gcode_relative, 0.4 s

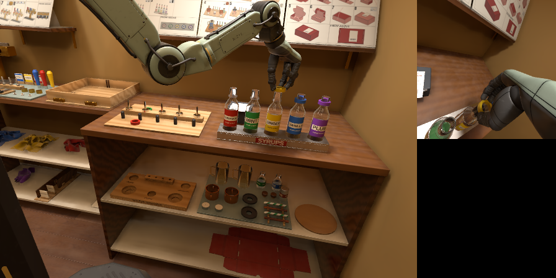R 744 -212 235, 3 -1 -100, 95 -31 3, 32, tips 19 30 149, 31 78 150, 8 84 150, -14 52 67. Base. Camera -76 -617 439, 66 60 -45, 69 -72 4

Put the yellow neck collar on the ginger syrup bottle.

G91 G1 X0.9 Y4.5 Z-4.7 A0.0 B0.0 C0.0 S16.7
M100 (middle) -0.6 -0.7 -1.1
